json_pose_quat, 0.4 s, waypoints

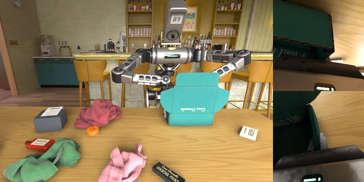R 434 -104 26, 49 -1 -87, -3 -100 0, 12. L 440 125 20, 46 -2 -89, 4 100 0, 14. Base. Camera 1191 -315 402, -96 5 -28, 5 100 0
{"right": {"position": [0.434, -0.104, 0.026], "rotation": [0.002, 0.967, -0.017, 0.254], "gripper": 0.012}, "left": {"position": [0.440, 0.125, 0.020], "rotation": [0.239, 0.019, 0.971, -0.005], "gripper": 0.014}, "base": [0.000, 0.000, 0.000]}

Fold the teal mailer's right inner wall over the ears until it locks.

{"right": {"position": [0.435, -0.101, 0.025], "rotation": [0.003, 0.966, -0.013, 0.258], "gripper": 0.008}, "left": {"position": [0.442, 0.127, 0.009], "rotation": [0.249, 0.018, 0.968, -0.003]}}
